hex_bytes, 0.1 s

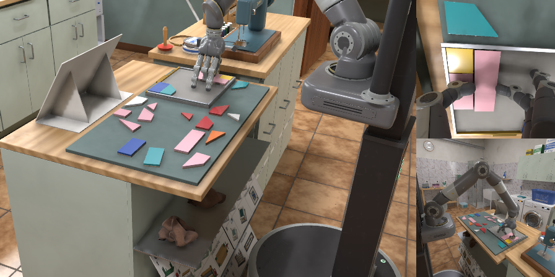R 45 716 1830, -2 100 -4, -36 -4 -93, 38, tips 0 -32 158, 30 100 174, 0 30 161, -30 100 174. Base. Camera 756, 2 48 88, 100 -5 0

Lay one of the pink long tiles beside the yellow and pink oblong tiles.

800800800800800800D9C800800800800800800800800800800800800800800800
